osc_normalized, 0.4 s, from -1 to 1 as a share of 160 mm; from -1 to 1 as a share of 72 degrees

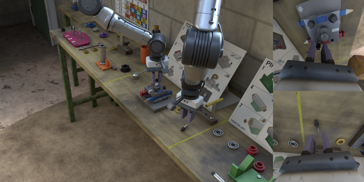R 1 -220 57, 0 0 -100, -25 97 0, 24. L 34 32 103, 0 0 -100, -88 47 0, 20. Base. Camera -717 -904 818, 47 69 -55, 82 -57 -1

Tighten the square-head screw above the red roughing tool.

[0.000, 0.000, 0.000, 0.000, 0.000, 0.000, 0.50, 0.000, -0.001, 0.002, 0.000, 0.001, 0.024, 0.84, 0.000, 0.000, 0.000]
